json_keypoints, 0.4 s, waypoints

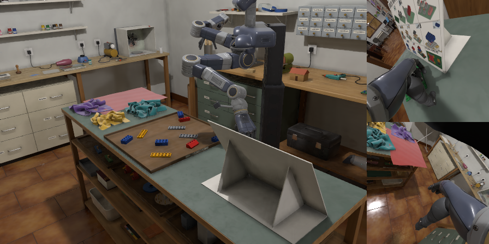R 303 -498 311, 0 0 -100, 100 0 0, 96, tips 15 -12 123, 21 106 124, 4 106 125, -13 107 122, -28 104 102. L 98 661 81, 1 1 -100, 33 -94 -1, 36, tips 15 -10 116, 16 -79 111, 6 -43 75, -10 -40 66, -21 -39 60. Base. Camera 171 1853 707, 14 -91 -39, -99 -13 -5
{"right": {"points": [303.3, -498.3, 430.7, 245.3, -498.1, 310.7, 361.3, -498.2, 310.6], "thumb": [15.0, -12.1, 123.1], "index": [21.1, 105.7, 124.2], "middle": [4.0, 106.3, 125.3], "ring": [-12.5, 106.7, 121.6], "little": [-28.1, 104.4, 102.2]}, "left": {"points": [97.4, 660.0, 200.5, 107.3, 634.8, 80.3, 88.7, 687.8, 80.8], "thumb": [15.3, -9.9, 116.4], "index": [15.9, -78.7, 110.8], "middle": [5.8, -43.5, 74.7], "ring": [-9.5, -39.9, 66.0], "little": [-21.0, -38.7, 59.8]}, "base": [0.0, 0.0, 0.000]}

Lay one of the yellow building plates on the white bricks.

{"right": {"points": [302.6, -497.8, 430.9, 244.5, -498.1, 310.9, 360.5, -498.0, 310.9], "thumb": [14.9, -12.0, 123.1]}, "left": {"points": [222.6, 649.5, 199.9, 227.8, 628.1, 79.8, 217.8, 672.2, 80.0], "thumb": [16.2, -18.0, 106.1], "index": [16.4, -73.2, 107.7], "middle": [6.1, -43.0, 75.3], "ring": [-9.6, -40.3, 66.1], "little": [-20.7, -38.6, 59.9]}, "base": [0.2, -0.3, 0.000]}
